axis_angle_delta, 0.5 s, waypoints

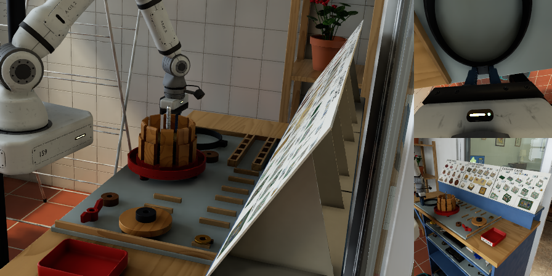R 323 393 25, 0 1 -100, 4 -100 -1, 24. Base. Camera 1111 -1098 604, -39 86 -33, 90 43 6

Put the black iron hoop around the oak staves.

position: 1.4 -2.2 11.5; rotation: -0.03 -0.07 -1.00 10.6; gripper: 0.0
base: 0.0 0.0 0.0
